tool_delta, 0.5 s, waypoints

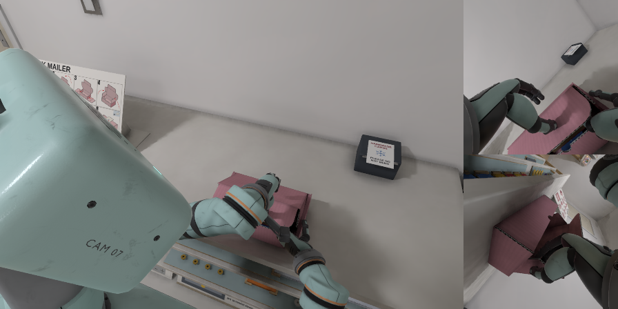R 147 602 427, 45 19 87, -88 -7 47, 12, tips 12 27 104, 18 51 104, 3 53 105. L 74 530 437, 13 94 32, -37 34 -86, 44, tips 13 -11 105, 17 -68 105, 4 -68 105. Base. Camera 691, -2 67 75, 100 3 0

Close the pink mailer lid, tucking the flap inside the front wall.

R498505485500500500508t500496501i500505502m500503501 L500499501501500499501t500500500i500501500m500500500 B500500500
